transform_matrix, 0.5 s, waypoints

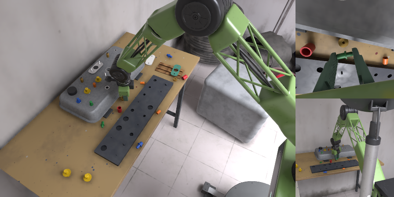R 924 -28 32, 8 -14 -99, 48 -86 16, 34. Camera 459 569 933, 31 -55 -77, -87 -49 0
matrix: 0.871 0.484 0.079 0.924 0.491 -0.861 -0.136 -0.028 0.002 0.158 -0.987 0.032; gripper: 0.034

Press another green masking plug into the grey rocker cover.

matrix: 0.867 0.493 0.078 0.993 0.499 -0.856 -0.135 -0.029 0.001 0.156 -0.988 0.111; gripper: 0.025
